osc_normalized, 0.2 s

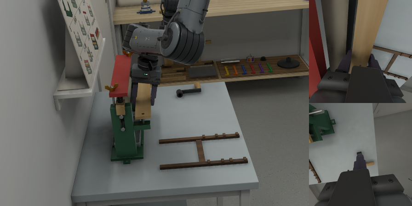R 189 -282 953, 17 0 -99, 1 -100 0, 0. L 286 87 927, 19 0 -98, -98 -1 -19, 52. Base. Camera 195 1562 1648, 3 -89 -45, -100 1 -9

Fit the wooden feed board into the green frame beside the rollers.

[0.000, 0.000, 0.000, 0.000, 0.000, 0.000, 0.99, 0.000, -0.021, -0.013, 0.000, 0.000, 0.000, 0.11, 0.000, 0.000, 0.000]
